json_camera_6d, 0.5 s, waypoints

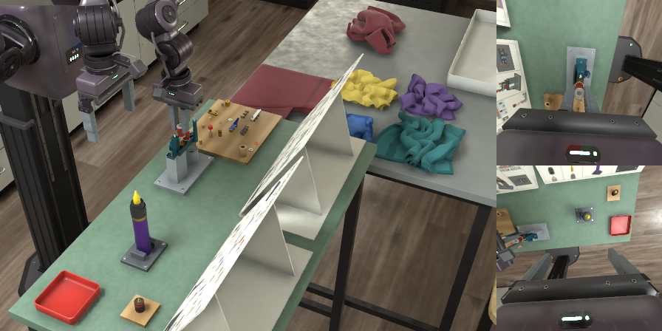R -271 -90 1243, -1 77 63, -44 57 -69, 110. L -165 -97 1525, 0 77 64, -90 -28 34, 17. Base. Camera 1047, 0 -77 -63
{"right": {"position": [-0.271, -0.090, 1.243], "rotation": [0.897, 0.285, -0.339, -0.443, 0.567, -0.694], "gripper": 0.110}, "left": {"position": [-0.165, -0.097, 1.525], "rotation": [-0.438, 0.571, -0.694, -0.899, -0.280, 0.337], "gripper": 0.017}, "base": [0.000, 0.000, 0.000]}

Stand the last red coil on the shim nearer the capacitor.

{"right": {"position": [-0.272, -0.090, 1.243], "rotation": [0.897, 0.284, -0.340, -0.443, 0.567, -0.694], "gripper": 0.110}, "left": {"position": [-0.166, -0.090, 1.531], "rotation": [-0.438, 0.571, -0.695, -0.899, -0.279, 0.338], "gripper": 0.008}, "base": [0.000, 0.000, 0.000]}
